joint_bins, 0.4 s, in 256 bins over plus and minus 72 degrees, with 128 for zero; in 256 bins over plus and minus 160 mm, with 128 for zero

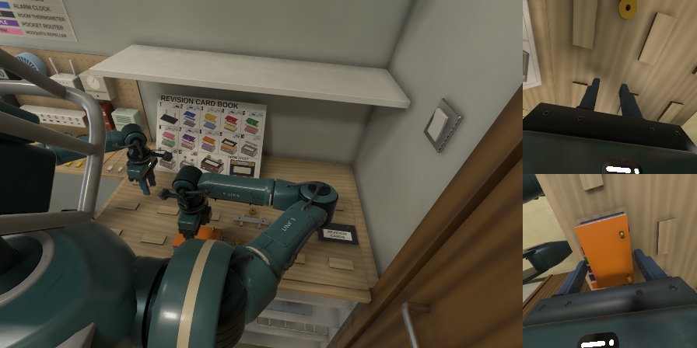R joints 81 37 -90 124 -99 90 -1, 342 -100 67, 0 0 -100, 100 -3 0, 84. L joints 79 27 -84 82 -100 90 -37, 521 120 55, 0 0 -100, -100 3 0, 36. Torso joints 345. Base. Camera -96 -286 700, 76 3 -65, 9 -99 6

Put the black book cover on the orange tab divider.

132 134 132 130 135 131 124 208 128 128 128 128 128 128 128 83 128 128 128 128
